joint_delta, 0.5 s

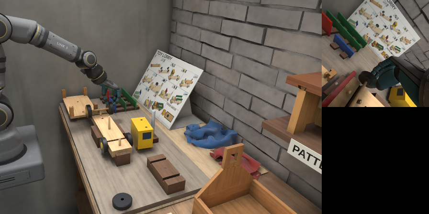R joints -6 2 8 120 -18 27 28, 470 87 121, -6 0 -100, 100 -1 -6, 11, tips 14 27 104, 18 51 105, 4 51 105. Torso joints 472. Camera 147 -914 576, 45 79 -41, 88 -47 6

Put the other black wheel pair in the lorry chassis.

R497514499512478476524489t501514496i499493498m500496498
